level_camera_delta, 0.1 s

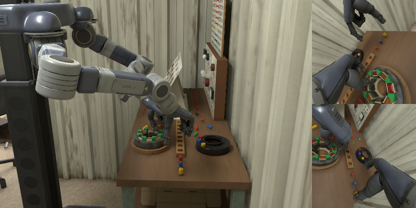R 68 465 980, 0 100 0, 72 0 70, 91, tips 16 -6 124, 24 100 125, 6 100 125, -10 40 66, -21 39 60. L 11 500 1131, 9 99 14, -90 2 43, 10, tips 15 -29 125, 15 -65 126, 7 -43 71, -10 -41 62, -21 -40 56. Base. Camera 583, 0 33 94, 100 1 0

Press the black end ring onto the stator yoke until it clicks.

R547500544500486499500t500500500i500500500m500500500r500500500l500500500 L496464532498506501501t500500500i501500500m499499501r500500502l500500502 B500500500
